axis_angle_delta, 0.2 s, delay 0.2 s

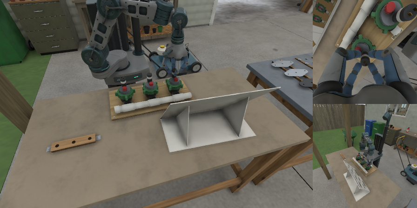R 348 285 155, -1 0 -100, -99 16 1, 36, tips 0 -28 158, 27 0 158, 0 28 157, -27 0 157. Base. Camera 1021 -12 647, -67 19 -72, 28 96 -1

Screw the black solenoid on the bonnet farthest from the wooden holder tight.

position: 0.0 0.0 0.0; rotation: 0.00 0.00 1.00 38.6; gripper: 3.6; index: -0.1 0.0 0.0; middle: 0.0 -0.1 0.0; ring: 0.0 0.0 0.0
base: 0.0 0.0 0.0
